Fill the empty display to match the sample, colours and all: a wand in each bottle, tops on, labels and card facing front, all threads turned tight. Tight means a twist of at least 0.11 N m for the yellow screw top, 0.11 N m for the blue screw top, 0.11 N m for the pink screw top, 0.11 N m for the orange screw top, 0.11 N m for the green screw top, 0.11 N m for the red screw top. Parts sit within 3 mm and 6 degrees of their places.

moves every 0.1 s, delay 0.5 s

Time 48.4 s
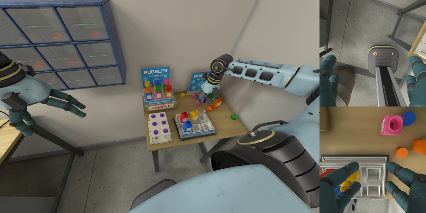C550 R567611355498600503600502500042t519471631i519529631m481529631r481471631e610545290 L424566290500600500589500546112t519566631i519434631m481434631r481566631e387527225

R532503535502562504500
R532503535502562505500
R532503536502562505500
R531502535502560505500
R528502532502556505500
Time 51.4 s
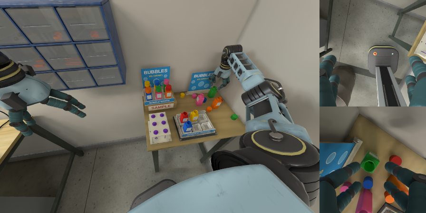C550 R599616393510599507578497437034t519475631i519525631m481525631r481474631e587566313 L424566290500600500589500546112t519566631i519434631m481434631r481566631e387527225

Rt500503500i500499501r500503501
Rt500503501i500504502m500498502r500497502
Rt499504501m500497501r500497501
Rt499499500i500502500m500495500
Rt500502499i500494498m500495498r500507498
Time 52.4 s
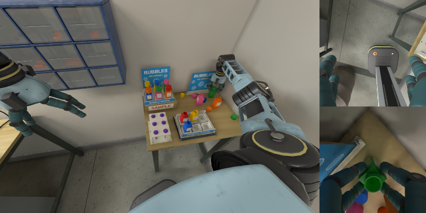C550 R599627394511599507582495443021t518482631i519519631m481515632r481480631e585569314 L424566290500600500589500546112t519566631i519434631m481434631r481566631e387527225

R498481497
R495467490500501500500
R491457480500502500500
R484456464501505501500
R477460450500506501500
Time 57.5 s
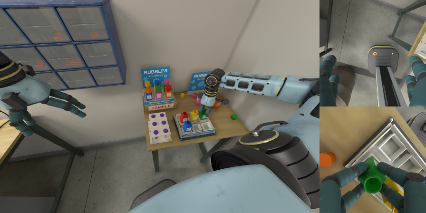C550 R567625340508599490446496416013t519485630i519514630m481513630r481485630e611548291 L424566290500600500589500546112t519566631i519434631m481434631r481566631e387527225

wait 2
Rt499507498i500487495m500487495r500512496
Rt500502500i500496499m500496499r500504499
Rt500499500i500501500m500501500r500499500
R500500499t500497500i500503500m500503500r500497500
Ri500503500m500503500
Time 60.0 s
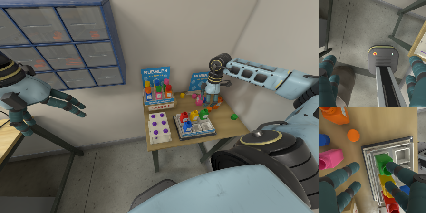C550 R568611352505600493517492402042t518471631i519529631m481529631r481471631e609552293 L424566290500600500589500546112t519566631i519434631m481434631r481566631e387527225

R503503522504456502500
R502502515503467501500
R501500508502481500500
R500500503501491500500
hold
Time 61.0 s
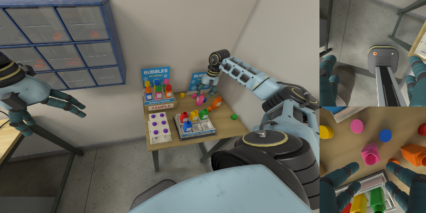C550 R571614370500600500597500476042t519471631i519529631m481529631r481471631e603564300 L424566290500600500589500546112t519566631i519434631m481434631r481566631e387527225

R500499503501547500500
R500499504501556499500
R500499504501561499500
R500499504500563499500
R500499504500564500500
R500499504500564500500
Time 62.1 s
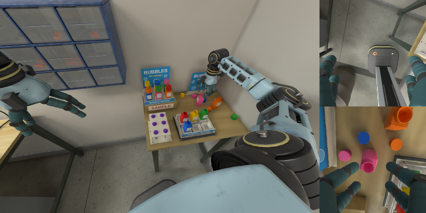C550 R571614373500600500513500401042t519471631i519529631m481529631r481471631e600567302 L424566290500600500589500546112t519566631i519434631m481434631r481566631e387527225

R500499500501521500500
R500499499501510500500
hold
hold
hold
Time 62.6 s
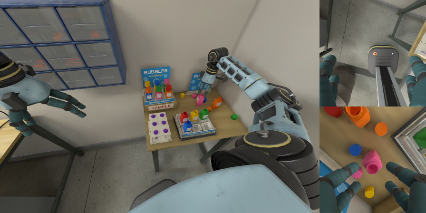C550 R571613375500600499441500420042t519471631i519529631m481529631r481471631e598569304 L424566290500600500589500546112t519566631i519434631m481434631r481566631e387527225

R499508498t500505500i500495500m500495500r500505500
R499518498
R499526497t500502500i500498500m500498500r500502500
R500528497t500504499i500493499m500493499r500507499
R500527498t500501500i500499500m500499500r500501500
R500523498t500504499i500493498m500494498r500506498
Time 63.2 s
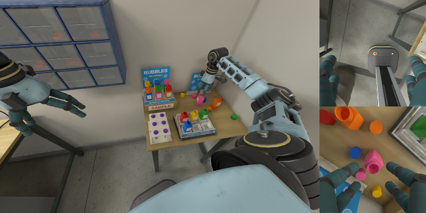C550 R571614375500600500434500425042t519471631i519529631m481529631r481471631e598569304 L424566290500600500589500546112t519566631i519434631m481434631r481566631e387527225

R499515499t500504500i500496500m500496500r500504500
Ri500496500
Rt500503501i500497501m500497501r500503501
R500499498t500504501i500496501m500497501r500504501
Rt500504500i500496500m500496500r500504500
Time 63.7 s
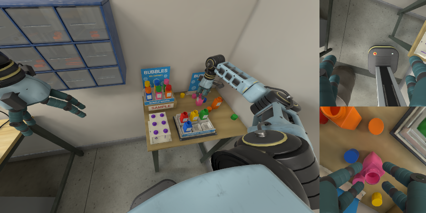C550 R571625375500600500434500425029t519477631i519522631m481522631r481478631e598571303 L424566290500600500589500546112t519566631i519434631m481434631r481566631e387527225

Rt500505500i500495500m500495500r500505500
Rt500501500i500498500m500499500r500501500
Rt500506498i500491497m500492497r500509497
Rt500510496i500484493m500485494r500516493
R500498499t500513494i500479490m500480491r500520491
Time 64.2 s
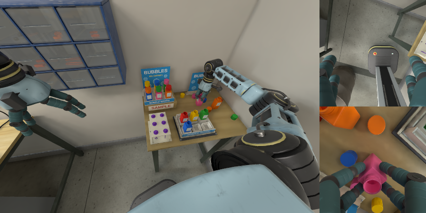C550 R571627375500600500434500425019t519482631i519517631m481518631r481483631e598572303 L424566290500600500589500546112t519566631i519434631m481434631r481566631e387527225

R500491499
R499480498500499500500m500482492
R498464495500497500500
R497451490500493500500
R494443481500484500500
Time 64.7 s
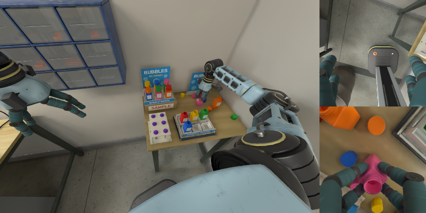C550 R571627375500600500434500425013t519485631i519515631m481515631r481486631e598572303 L424566290500600500589500546112t519566631i519434631m481434631r481566631e387527225

R491441470500474500500
R488448460499464500500
R486459453499458500500
R485472449499455500500
R484482447499454500500
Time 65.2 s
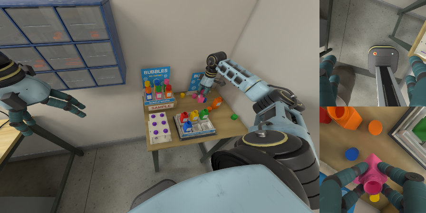C550 R570613372500600500439500421012t519486630i519515631m481515630r481486631e600567302 L424566290500600500589500546112t519566631i519434631m481434631r481566631e387527225

R484489447498453500500
R483494446498453501500
R483499447498453501500
R484504447498453501500
R484514447498453501500
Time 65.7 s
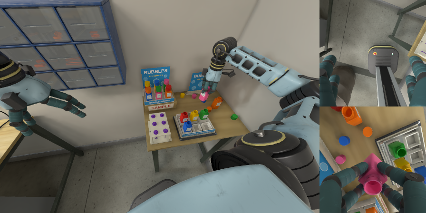C550 R565597355501600502491502400012t519486630i519514631m481515630r481486631e609551293 L424566290500600500589500546112t519566631i519434631m481434631r481566631e387527225

R485525450499455501500
R487538458499463501500
R491546469499473501500
R495543481499484501500
R497534490
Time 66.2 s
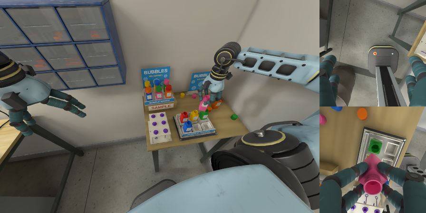C550 R558597334501600501554500416012t519486630i519514631m481515630r481486631e613535281 L424566290500600500589500546112t519566631i519434631m481434631r481566631e387527225

R499520495500497500500
hold
hold
hold
hold
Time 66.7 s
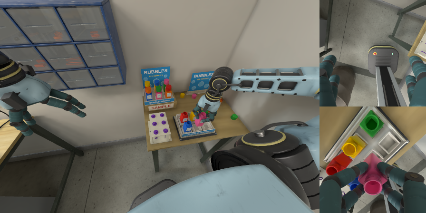C550 R554613323500600500581500442012t519486630i519514631m481515630r481486631e613533280 L424566290500600500589500546112t519566631i519434631m481434631r481566631e387527225

Rt499510497
hold
hold
hold
hold
R500501499
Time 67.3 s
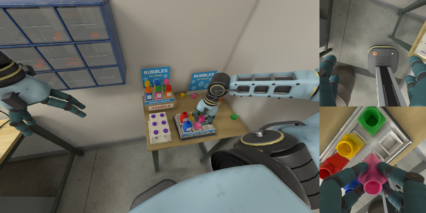C550 R554616322500600500582500442012t519486630i519514631m481515630r481486631e613534280 L424566290500600500589500546112t519566631i519434631m481434631r481566631e387527225

R500503499501501500500
R500505498
R500506498
R501506498500501500500
R500506499
R500506499
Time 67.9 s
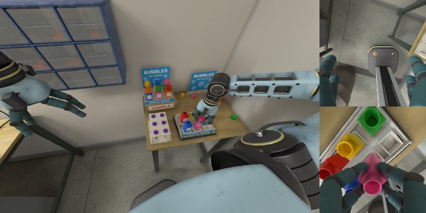C550 R554616322500600500582500442013t519485631i519514631m481515630r481486631e613534281 L424566290500600500589500546112t519566631i519434631m481434631r481566631e387527225

R500507499
R500507499501500500500
R500507499
R500506499
R500506498
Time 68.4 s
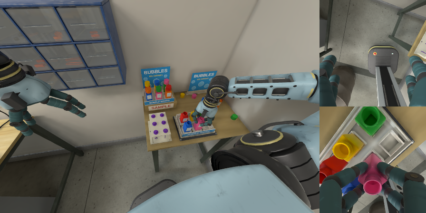C550 R554619322500600501581500441013t519485631i519514631m481515630r481486631e612535281 L424566290500600500589500546112t519566631i519434631m481434631r481566631e387527225

R500506498
R500507499
R500507499
R500506499
R500505499
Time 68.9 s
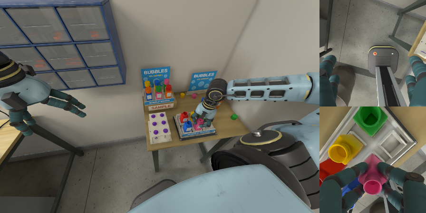C550 R554622322500600501581501441013t519485631i519514631m481514630r481486631e612536282 L424566290500600500589500546112t519566631i519434631m481434631r481566631e387527225

hold
hold
hold
hold
R500500499t500511495i501482492m501483492
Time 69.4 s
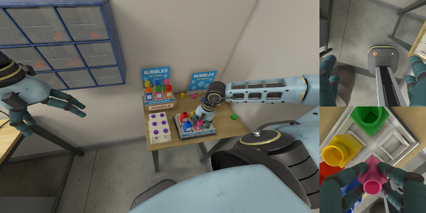C550 R555625322500600501581501441013t519485631i519514631m481514630r481486631e612537283 L424566290500600500589500546112t519566631i519434631m481434631r481566631e387527225

hold
hold
hold
R500499499
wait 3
Rt499507498i501487495m501488495r501513495
R500500499t500502500i500496499m500496499r500504499
Rt500499500i500501500m500501500r500499500
Rt500497500i500503500m500503500r500497500
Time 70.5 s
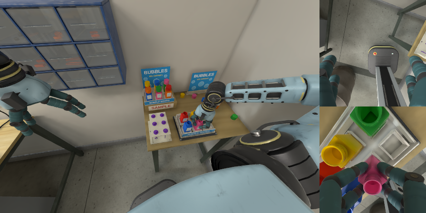C550 R555625322500600501581501441012t519486630i519514631m481514630r481486631e612537283 L424566290500600500589500546112t519566631i519434631m481434631r481566631e387527225

Rt500496500i500504500m500504500r500496500
Rt500497500
hold
Rt500499500i500502500r500498500
R500497499t500498500i500502500m500502500r500498500
R500491499
R500482499
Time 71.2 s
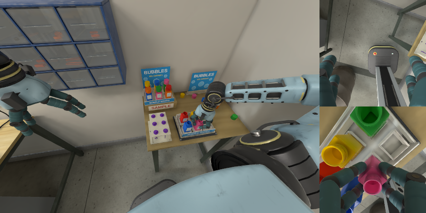C550 R555625322500600501581501441021t519481631i519519631m481519631r481481631e612537283 L424566290500600500589500546112t519566631i519434631m481434631r481566631e387527225

R501470500r500499500
R506463504500499500500t500493500i500507500m500508500r500492500
R519468518499497500500t500492500i500508500
R533479532499495500500
R545491543499494500500
R550498548500493500500
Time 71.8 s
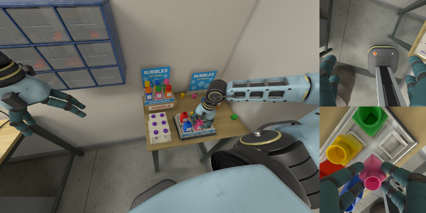C550 R555620322500600501581501441026t519479631i519521631m481521631r481479631e612535281 L424566290500600500589500546112t519566631i519434631m481434631r481566631e387527225

R552502550500493500500
R553503550500492499500
R553503550500492499500
R552503549501493499500
R549504546501493499500
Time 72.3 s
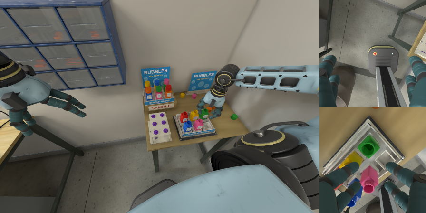C550 R567612335500600500584500446042t519471631i519529631m481528631r481471631e613532278 L424566290500600500589500546112t519566631i519434631m481434631r481566631e387527225

R544504542501494499500
R535503532501495499500
R524502522501497499500
R514501512
hold
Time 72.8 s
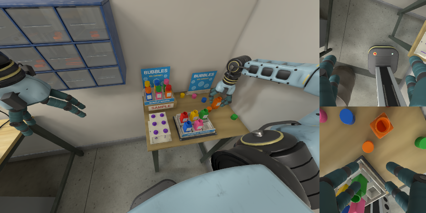C550 R590613358499600499590501457042t519471631i519529631m481529631r481471631e612540285 L424566290500600500589500546112t519566631i519434631m481434631r481566631e387527225

hold
hold
R500499499500501499500
R500499499500507500500
R499499499500515500500
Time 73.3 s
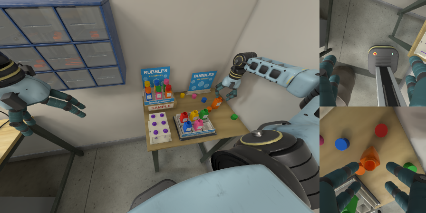C550 R598614365499600499592500460042t519471631i519529631m481529631r481471631e610548290 L424566290500600500589500546112t519566631i519434631m481434631r481566631e387527225

R499499500500528500500
R498498500500540499500
R498498501500549499500
R498498501500554499500
R499499501500557500500
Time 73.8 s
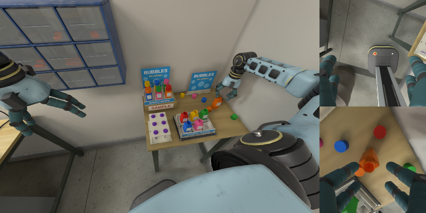C550 R599614366500600500589500454042t519471631i519529631m481529631r481471631e610548290 L424566290500600500589500546112t519566631i519434631m481434631r481566631e387527225

R499499501500558500500
R499499501500558500500
R498498501500557499500
R498498501500555499500
R498498500500551499500
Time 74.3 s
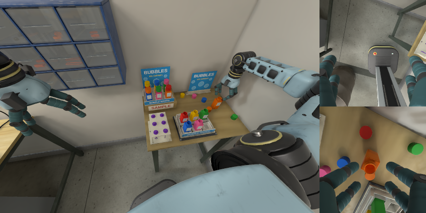C550 R598614366500600499542499409042t519471631i519529631m481529631r481471631e610550291 L424566290500600500589500546112t519566631i519434631m481434631r481566631e387527225

R499499500500541500500
R499499499500530500500
R500499499501518500500
hold
hold
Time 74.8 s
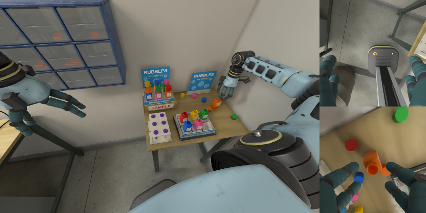C550 R598614367500600499464499407042t519471631i519529631m481529631r481471631e609551292 L424566290500600500589500546112t519566631i519434631m481434631r481566631e387527225

hold
hold
hold
hold
R499499498
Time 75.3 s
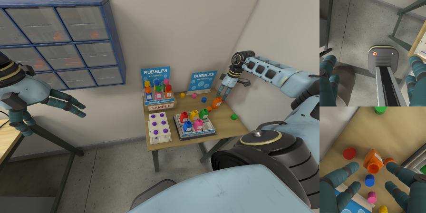C550 R598614368500600500440500420042t519471631i519529631m481529631r481471631e609551292 L424566290500600500589500546112t519566631i519434631m481434631r481566631e387527225

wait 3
R499508498500499500500t500505500i500495500m500496500r500505500
R499517497
R499525497t500505500m500496500
R500527497500499500500i500496499m500496500r500504499
R500526498t500506498i500489497m500490497r500511497
R500522498t499500500i500499500m500499500r500501500
R500515499t500499501i500502501r500498501
hold
